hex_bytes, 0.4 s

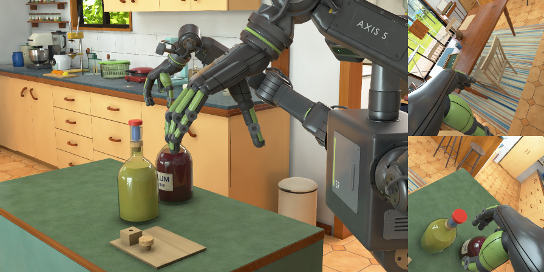R -138 274 1659, -2 100 0, -78 -2 62, 60, tips 15 9 124, 24 84 125, 6 84 125, -10 40 63, -22 39 57. L 15 179 757, 0 100 0, 100 0 10, 96, tips 15 12 123, 21 -106 124, 4 -106 125, -13 -107 122, -28 -104 102. Base. Camera 643, 0 22 98, 100 2 0

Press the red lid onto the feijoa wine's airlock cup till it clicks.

73C67E7AA8008008005EF80080080080080080080080080080180082280A7FF814800800800800800800000800800800800800800800800800800800800800800800800800800
